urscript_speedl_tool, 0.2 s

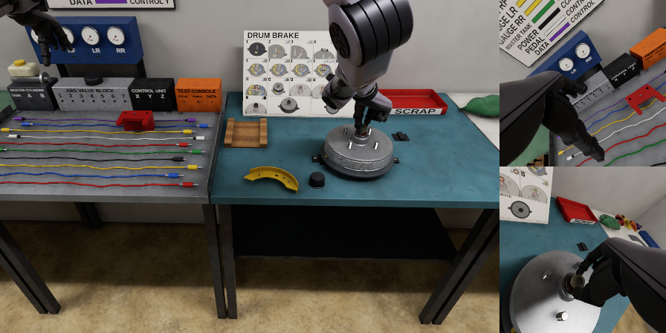R 321 511 814, 0 100 0, 81 0 59, 11, tips 14 28 124, 22 63 126, 5 45 63, -12 43 56, -28 40 51. L -544 334 927, 0 100 0, -1 0 -100, 96, tips 15 12 123, 26 -105 124, 5 -106 125, -16 -106 122, -40 -102 103. Base. Camera 635, -1 63 78, 100 1 0

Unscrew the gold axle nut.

speedl(in_tool([-0.004, -0.003, 0.001, 0.00, 0.00, 0.49]), a=5) # right
rq_move(227) # right
set_thumb([0.000, 0.000, 0.000]) # right
set_index([0.000, 0.005, 0.002]) # right
set_middle([0.000, 0.000, 0.000]) # right
set_ring([0.000, 0.000, 0.000]) # right
set_little([0.000, 0.000, 0.000]) # right
speedl(in_tool([0.000, 0.000, 0.000, 0.00, 0.00, 0.00]), a=5) # left
rq_move(0) # left
set_thumb([0.000, 0.000, 0.000]) # left
set_index([0.000, 0.000, 0.000]) # left
set_middle([0.000, 0.000, 0.000]) # left
set_ring([0.000, 0.000, 0.000]) # left
set_little([0.000, 0.000, 0.000]) # left
set_base([0.000, 0.000, 0.00])
